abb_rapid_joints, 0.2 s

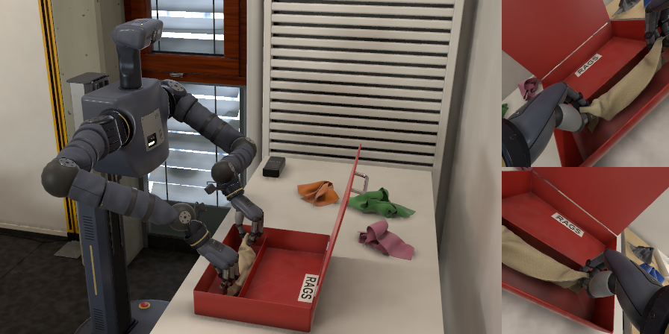R joints 101 76 -125 108 -122 32 -133, 522 -370 866, 2 7 -100, 100 8 2, 0, tips 19 44 122, 28 55 127, 4 50 124, -13 48 122, -27 49 109. L joints 59 3 -79 93 24 -82 78, 502 -145 866, 0 -14 -99, -99 16 -2, 0, tips 17 -42 123, 22 -57 126, 4 -53 125, -12 -49 122, -27 -50 109. Torso joints 679. Base. Camera 1031 -1624 1747, -31 87 -38, 94 33 0
T_ROB_R: MoveAbsJ [100.8,76.1,-124.9,108.2,-121.7,32.5,-133.0], vmax, fine, tool0;
T_ROB_R: g_MoveTo 0.0;
T_ROB_R: Set_thumb [18.7,44.3,122.4];
T_ROB_R: Set_index [27.9,55.3,126.5];
T_ROB_R: Set_middle [4.3,49.6,123.6];
T_ROB_R: Set_ring [-13.0,47.6,121.9];
T_ROB_R: Set_little [-27.1,48.8,109.1];
T_ROB_L: MoveAbsJ [59.4,2.5,-79.4,93.1,24.1,-82.4,77.7], vmax, fine, tool0;
T_ROB_L: g_MoveTo 0.0;
T_ROB_L: Set_thumb [17.4,-41.6,122.8];
T_ROB_L: Set_index [21.5,-56.9,126.1];
T_ROB_L: Set_middle [3.8,-53.0,124.5];
T_ROB_L: Set_ring [-12.3,-48.6,121.9];
T_ROB_L: Set_little [-27.2,-50.2,109.2];
Set_torso [678.8];
Set_base [0.0,0.0,0.0];

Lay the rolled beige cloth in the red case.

T_ROB_R: MoveAbsJ [100.1,75.0,-124.7,107.0,-121.7,31.8,-132.6], vmax, fine, tool0;
T_ROB_R: Set_thumb [19.1,68.3,109.7];
T_ROB_R: Set_index [19.1,35.2,117.3];
T_ROB_R: Set_middle [4.6,45.8,121.3];
T_ROB_R: Set_ring [-13.0,47.5,121.9];
T_ROB_R: Set_little [-27.0,48.8,109.1];
T_ROB_L: MoveAbsJ [59.4,2.6,-79.2,91.9,24.1,-81.2,77.0], vmax, fine, tool0;
T_ROB_L: Set_thumb [19.0,-66.5,110.6];
T_ROB_L: Set_index [19.7,-37.6,117.7];
T_ROB_L: Set_middle [4.5,-45.5,120.7];
T_ROB_L: Set_ring [-12.3,-49.4,121.9];
T_ROB_L: Set_little [-27.1,-50.2,109.2];
